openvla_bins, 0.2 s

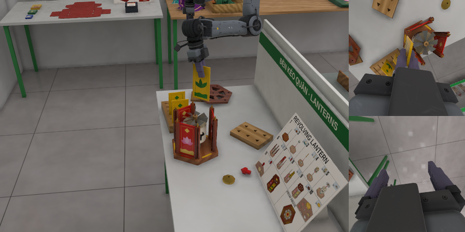R 101 -600 2454, 2 84 54, -10 -53 84, 94. L 123 -186 1645, 24 88 40, -53 47 -71, 8. Base. Camera 1080, -2 -84 -54

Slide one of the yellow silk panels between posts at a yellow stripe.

128 128 128 128 128 128 255 132 134 121 129 115 120 16 128 128 128
